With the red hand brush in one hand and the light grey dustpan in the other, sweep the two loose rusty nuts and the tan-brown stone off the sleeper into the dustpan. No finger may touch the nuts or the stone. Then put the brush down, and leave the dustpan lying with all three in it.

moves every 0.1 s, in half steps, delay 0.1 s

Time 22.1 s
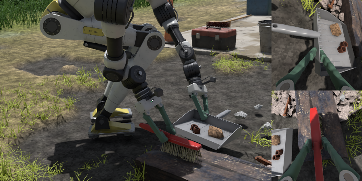C518 R522645541546584472434511426035e481521517 L573663619514575435428464441002e537551718

R499506502500500500535 L508516539492494498500
R500504500 L507516529495494496500
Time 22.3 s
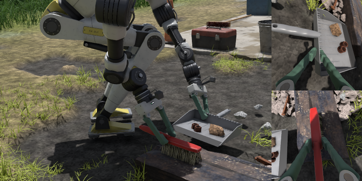C518 R521647541545584472434510426035e481522518 L574665626517573434429463441002e535552723

L505520520499494496500
L502522509504492495500
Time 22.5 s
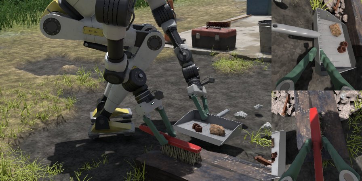C518 R521647541545584472434511426042e481522518 L575667628519572434429463440002e535553723

L501526504507492496500
R500490500 L499524502509492496500
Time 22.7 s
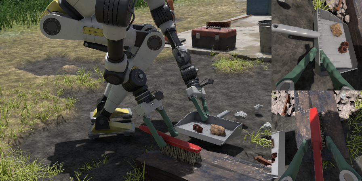C518 R522647541546584472434511426069e481522518 L575669629523572435430465437002e533553721

R500480500500500500514 L498520501509494496500
R498462501 L498514501
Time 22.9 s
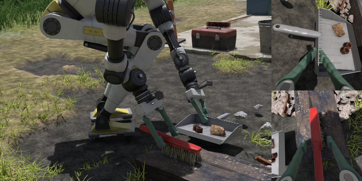C518 R522647541546584472434510425070e481522517 L576672629526573437432468434002e531553717

R498444501500500500527 L498512501508500500516
R495424503
